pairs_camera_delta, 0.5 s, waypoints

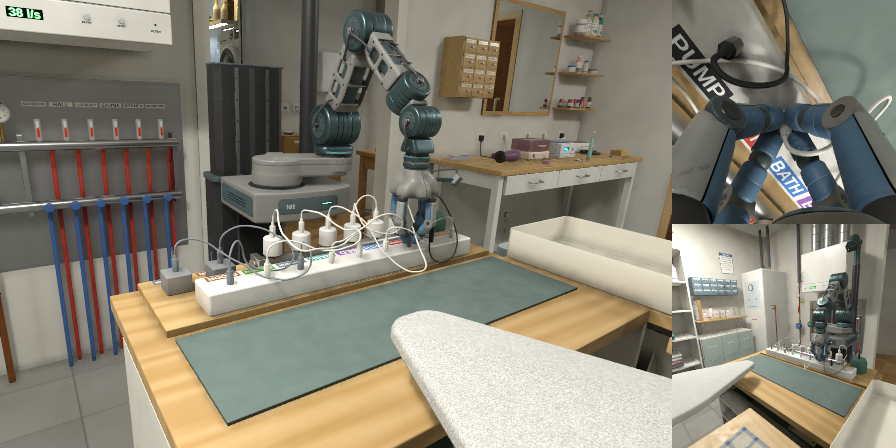R 175 26 1054, -4 96 28, -65 19 -74, 7, tips 0 -13 158, 13 0 158, 0 14 159, -14 0 158. Base. Camera 1180, 4 -96 -28

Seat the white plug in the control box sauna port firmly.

position x=-1 y=+7 z=+2 grip=-7 thumb thumb_x=+0 thumb_y=+22 thumb_z=-13 index index_x=-31 index_y=+0 index_z=-22 middle middle_x=+0 middle_y=-34 middle_z=-23 ring ring_x=+33 ring_y=+0 ring_z=-22 | base forward=+0 left=+0 turn_left=+0.0
